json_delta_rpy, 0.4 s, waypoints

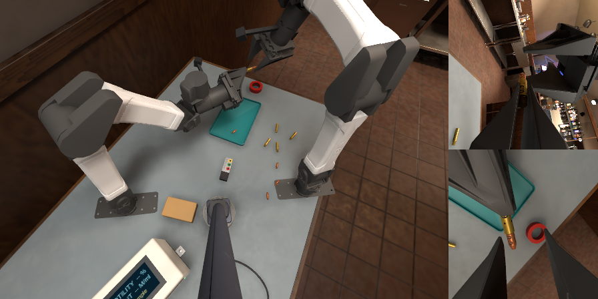R 411 -151 235, 26 24 -94, 87 37 33, 44. L 391 -114 226, 40 -92 1, -36 -15 92, 9. Camera -96 -6 626, 47 -5 -88, -10 -99 0

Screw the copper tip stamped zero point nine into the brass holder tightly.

{"right": {"position": {"x": 1.0, "y": 1.5, "z": -4.8}, "rotation": {"roll": 1.4, "pitch": -3.2, "yaw": 0.1}}, "left": {"position": {"x": 1.6, "y": -1.1, "z": -13.8}, "rotation": {"roll": -7.0, "pitch": 21.3, "yaw": -0.8}, "grip": 0.00}}
